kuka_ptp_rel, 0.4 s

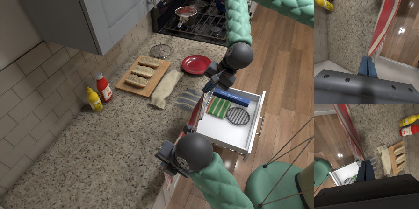R joints 105 40 -100 125 73 -87 22, 692 -91 735, 44 -10 -89, 79 -42 44, 2. L joints 53 36 -30 105 59 -103 -75, 849 243 734, 38 -23 -90, -81 38 -44, 2. Torso joints 796. Base. Camera 805 517 1366, 11 -64 -76, -99 -7 -8

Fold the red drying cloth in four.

R: PTP_REL {A1 -0.05, A2 -0.04, A3 0.06, A4 -0.08, A5 0.00, A6 -0.03, A7 -0.05}
R: GRIP(0.0)
L: PTP_REL {A1 0.11, A2 -0.04, A3 -0.10, A4 -0.19, A5 -0.01, A6 0.07, A7 -0.06}
L: GRIP(0.2)
SET_torso({t1 -36.7})
